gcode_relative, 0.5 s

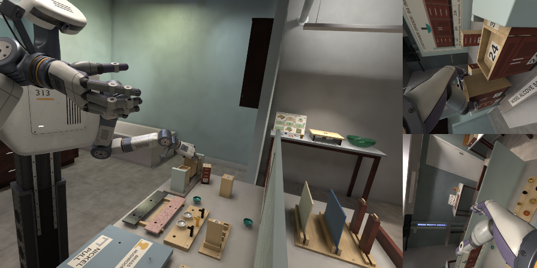R 499 -17 566, 44 89 12, 83 -35 -43, 96, tips 15 -12 123, 21 106 124, 4 106 125, -13 107 122, -28 104 102. L 178 646 137, -21 73 -65, -96 -28 0, 49, tips 15 -14 124, 23 -79 125, 7 -79 125, -10 -43 56, -22 -42 51. Base. Camera 878 -285 579, -55 80 -24, 80 59 11

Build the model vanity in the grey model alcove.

T2 G91 G1 X-0.8 Y6.1 Z-13.1 A1.1 B-0.1 C0.0 S34.2
